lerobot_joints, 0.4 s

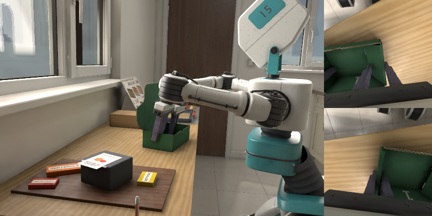R joints 99 25 -99 86 -89 80 -122, 543 -101 796, 17 1 -99, -5 100 1, 14. L joints 102 27 -95 95 -92 85 -109, 521 99 833, 23 1 -97, -6 100 0, 44. Torso joints 202. Base. Camera -40 1168 1163, 45 -88 -16, -89 -46 3
{"right_j1.pos": 99.2, "right_j2.pos": 25.1, "right_j3.pos": -98.9, "right_j4.pos": 86.2, "right_j5.pos": -89.2, "right_j6.pos": 80.3, "right_j7.pos": -121.5, "right_grip.pos": 11, "left_j1.pos": 101.6, "left_j2.pos": 27.2, "left_j3.pos": -95.0, "left_j4.pos": 95.0, "left_j5.pos": -92.4, "left_j6.pos": 85.1, "left_j7.pos": -108.5, "left_grip.pos": 35, "t1.pos": 202.3, "forward.pos": 0.0, "left.pos": 0.0, "turn_left.pos": 0.0}

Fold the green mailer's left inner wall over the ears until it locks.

{"right_j1.pos": 98.1, "right_j2.pos": 24.7, "right_j3.pos": -99.7, "right_j4.pos": 85.9, "right_j5.pos": -89.7, "right_j6.pos": 79.6, "right_j7.pos": -121.5, "right_grip.pos": 12, "left_j1.pos": 98.9, "left_j2.pos": 24.8, "left_j3.pos": -97.2, "left_j4.pos": 86.7, "left_j5.pos": -90.0, "left_j6.pos": 83.3, "left_j7.pos": -114.7, "left_grip.pos": 29, "t1.pos": 202.2, "forward.pos": -0.1, "left.pos": 0.0, "turn_left.pos": 0.0}
